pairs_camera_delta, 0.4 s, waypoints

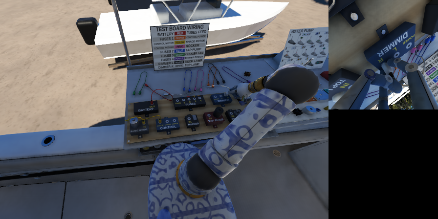R 424 -95 796, -34 15 93, -53 -85 -6, 29, tips 0 28 102, 17 10 146, -17 10 147. Base. Head -8 55. Camera 649, 0 -58 -82

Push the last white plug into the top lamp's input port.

position x=-10 y=-21 z=-56 rotation rx=-3.4 ry=+6.3 rz=+5.1 grip=-2 thumb thumb_x=+0 thumb_y=+0 thumb_z=+0 index index_x=+0 index_y=+0 index_z=+0 middle middle_x=+0 middle_y=+0 middle_z=-1 | base forward=+1 left=+0 turn_left=+0.0 | head pan=+0.0 tilt=-0.2
